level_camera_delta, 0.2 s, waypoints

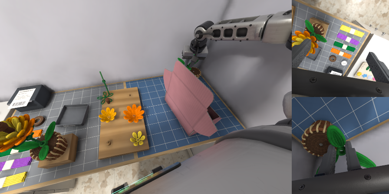R 248 390 542, 3 97 23, -99 0 10, 19. L -419 143 -4, 0 100 0, -92 0 -38, 110. Base. Head -22 52. Camera 1299, 0 78 62, 100 0 0

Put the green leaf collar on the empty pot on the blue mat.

R512506499500500500496 L500500500 B500500500 E500500
